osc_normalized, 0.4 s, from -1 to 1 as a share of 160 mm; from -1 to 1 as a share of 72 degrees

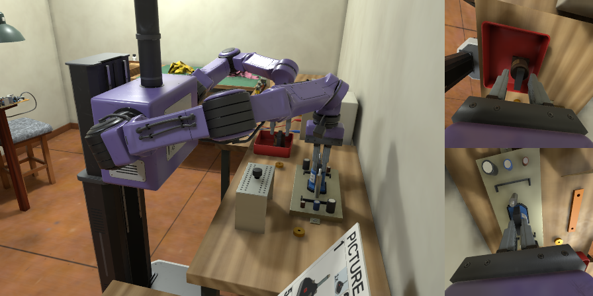R 535 19 909, 0 1 -100, -100 -1 0, 13. L 396 287 896, 0 0 -100, 100 1 0, 42. Base. Camera 492 -858 1329, -24 88 -41, 96 27 1

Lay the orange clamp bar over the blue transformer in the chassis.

[0.003, 0.003, -0.004, 0.000, 0.000, 0.000, 0.10, -0.012, -0.084, 0.171, 0.000, 0.000, 0.000, 0.10, 0.000, 0.000, 0.000]
